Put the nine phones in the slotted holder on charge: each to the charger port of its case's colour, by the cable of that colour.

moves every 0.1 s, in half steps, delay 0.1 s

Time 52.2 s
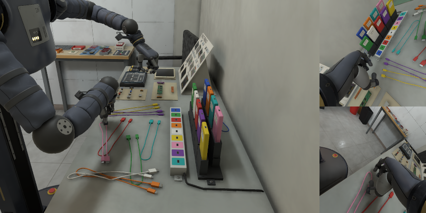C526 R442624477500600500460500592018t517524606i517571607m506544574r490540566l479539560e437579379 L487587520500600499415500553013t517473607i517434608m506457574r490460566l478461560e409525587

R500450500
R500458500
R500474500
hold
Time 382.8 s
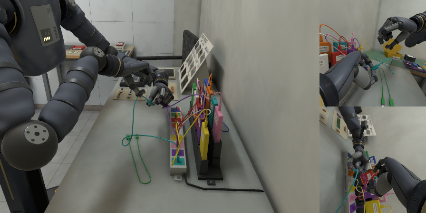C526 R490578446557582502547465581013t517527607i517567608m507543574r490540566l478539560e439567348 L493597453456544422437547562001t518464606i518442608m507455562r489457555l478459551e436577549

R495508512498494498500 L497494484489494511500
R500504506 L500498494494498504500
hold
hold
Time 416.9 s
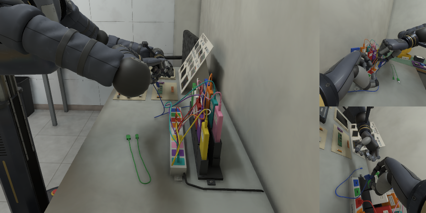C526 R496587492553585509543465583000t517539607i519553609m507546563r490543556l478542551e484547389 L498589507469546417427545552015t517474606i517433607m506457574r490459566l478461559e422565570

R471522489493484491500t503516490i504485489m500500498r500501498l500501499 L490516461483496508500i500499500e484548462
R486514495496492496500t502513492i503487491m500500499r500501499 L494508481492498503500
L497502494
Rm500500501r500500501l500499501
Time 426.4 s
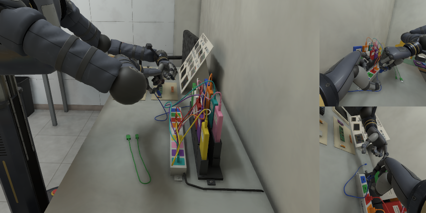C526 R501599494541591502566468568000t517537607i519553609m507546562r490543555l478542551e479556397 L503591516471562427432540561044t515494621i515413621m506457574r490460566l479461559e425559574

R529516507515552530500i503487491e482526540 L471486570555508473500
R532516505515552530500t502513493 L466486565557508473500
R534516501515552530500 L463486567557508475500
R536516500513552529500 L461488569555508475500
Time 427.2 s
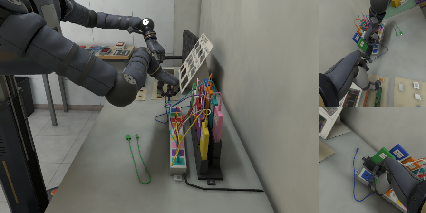C526 R514607495503600506600497503000t517537607i519552609m507546562r490543556l478542551e475562411 L490587548496600493448504585044t515494621i515413621m506457574r490460566l479461559e405531590

R528520499e516476504 L488496525511502495500
R520516498e512482503
R512510499500500500500e508488503
R508506501e508488501 L500500498500500500500
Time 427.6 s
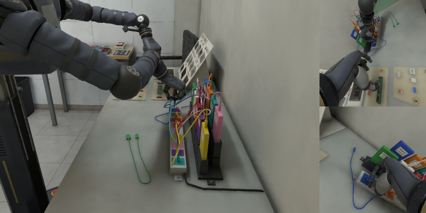C526 R519611495502600507600498500000t517537607i519552609m507546562r490543556l478542551e477558412 L488586553499600500449500586044t515494621i515413621m506457574r490460566l479461559e402528591

Re506490501
R500502500
L500500500
hold
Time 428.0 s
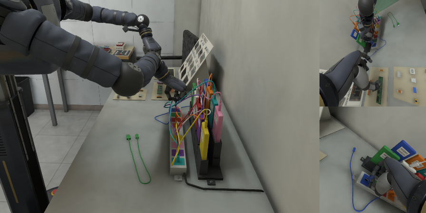C526 R520611495502600507600498500000t517537607i519552609m507546562r490543556l478542551e478556412 L488586553500600500449499586044t515494621i515413621m506457574r490460566l479461559e402528591

hold
R498506498505494494500
R498512498509490491500
R498514496507494493500
R498512498
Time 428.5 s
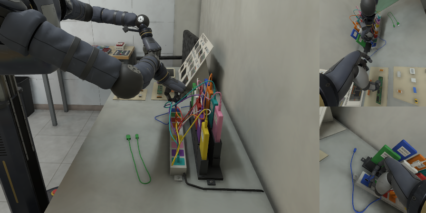C526 R520613495505599511600494504000t517537607i519552609m507546562r490543556l478542551e477558409 L488587553500600500449500586044t515494621i515413621m506457574r490460566l479461559e402528591

R500510502
R500510502
R498512500
R498514498t502515491i503485489
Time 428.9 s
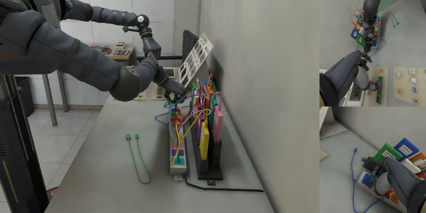C526 R520615496506599511600493504000t517537606i519552609m507546562r490543556l478542551e477559409 L488586553500600500449500586044t515494621i515413621m506457574r490460566l479461559e402528591

Rt503518489i504483487
Rt503520488i504481486
Rt503522486i504479484
Rt504524483i506478481
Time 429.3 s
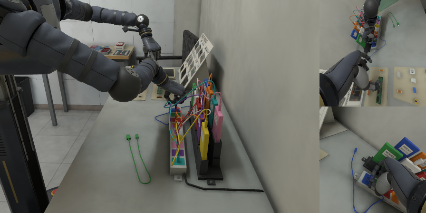C526 R520615495507599511600493504000t517537606i519553608m507546562r490543556l478542551e477559409 L488586553500600500449500586044t515494621i515413621m506457574r490460566l479461559e402528591

R498512498t504525482i506477480
R498516498
R498520498
R498524500
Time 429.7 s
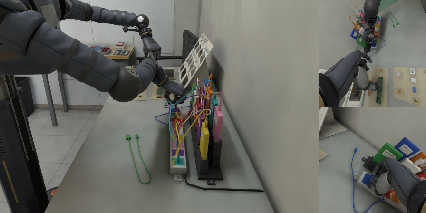C526 R520615495507599512600493504000t517537606i519553608m507546562r490543556l478542551e476559409 L488586553500600500449500586044t515494621i515413621m506457574r490460566l479461559e402528591

R496528500
R496532498
R498534498
R498528498
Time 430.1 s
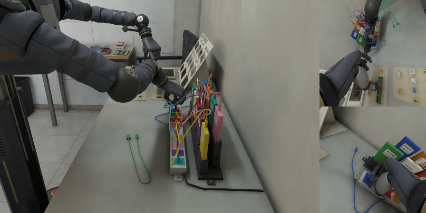C526 R519617495507599512600492504000t517538605i519553608m507546562r490543556l478542551e476560410 L488586553500600500449500586044t515494621i515413621m506457574r490460566l479461559e402528591

hold
hold
R498522498t504522486i505479484m500499501l500500501 Lt500495494i501509488
R498520498t502510494i502491492m499499505r500499502l501499503 Lt501488486i501512487
R498518498t500496500i499506499m499500507r500498505l501498507 Lt501489487i501510489
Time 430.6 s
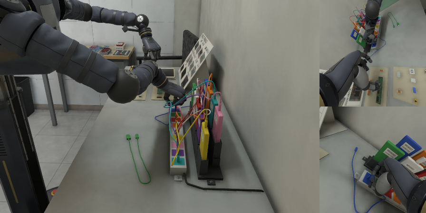C526 R519617495507599512600492504000t517538605i519553608m507545563r490543556l478542551e476560409 L488586553500600500449500586037t516490617i516420614m506457574r490460566l479461559e402528591

Rt500490502i498512500m500499510r500498509l500498504 L504500498t501491492i501509497
R500512500t500488504i498513501 L512500479500502498500t501492498i502511500
R498504498t500487505i498510501m500499504l500500502 L523502454502504496500t501489499i501510500
R498494496t500489505i499502501r500500502 L537502429503504492500i501505500
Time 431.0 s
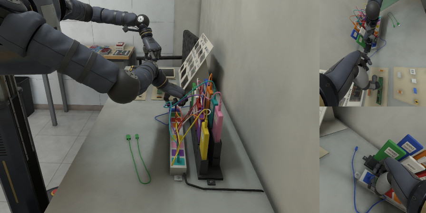C526 R519618495506599511600493504009t518531605i518566607m507544573r490540565l478539556e476561409 L489586550501600500450500587018t517477607i517433608m506457574r490460566l479461559e405531590

R498476496e511486493 L551502413505506490500i500503500
R497462494l500500502 L569508410505510486500t500501500i500502499
R493454489t500499500 L590516420508512483500t500499498i501508496m500500499r500500498l500500499
R487446485t500503499 L608524446508514481500t500498500i500501500m500500501r500500501l500500501
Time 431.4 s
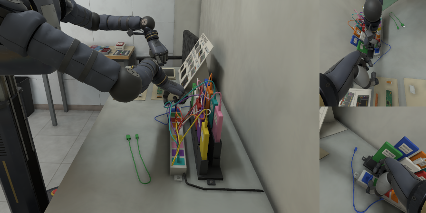C526 R518613494506599511600493504017t517523608i517566608m506543574r490540566l478539559e478558407 L502588532509600504455501589009t517471606i518437607m506457574r490460566l479461559e420545583

R480444482498498500500t500505498l501500500 L617530471508514481500t500496499i500504499m500499500r500500499l500500499
R472442481492486495500e517474473 L622536490508512481500t501490497i501507497m500500498r500499498l500499498e586530442
R467440485489474489500e521466472 L621540496508512481500t500500501i499497501m500500501r500500501l500500501
R463440486484464482500e523460472 L618546501508512483500r500500501l500500501
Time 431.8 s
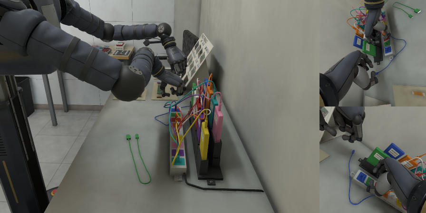C526 R514600490508599509599491511012t518527606i517566608m506543574r490540566l479539559e481553401 L528594527522597508464501593000t518464604i519444605m506457572r490459564l479461558e439552570

R461440486480456480500 L612554503506510484500
R463442486478452478500 L588564503505508488500i500498501
R463448484478452478500 L558572500503504492500
R458456480478452478500 L532564499503502494500
